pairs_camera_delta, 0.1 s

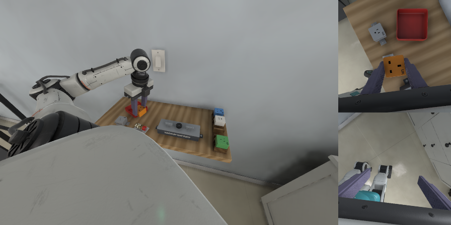R 316 284 54, 0 77 64, 58 53 -62, 128. L -155 -14 585, -21 66 73, 55 -54 64, 49. Base. Head 55 40. Camera 482, 0 -77 -64

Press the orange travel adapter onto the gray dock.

R: position x=+0 y=+0 z=+0 rotation rx=+0.0 ry=+0.0 rz=-0.1 | L: position x=-53 y=-4 z=+8 rotation rx=+0.5 ry=-8.0 rz=-6.0 grip=-10 | base forward=+0 left=+0 turn_left=+0.0 | head pan=-0.1 tilt=+0.0
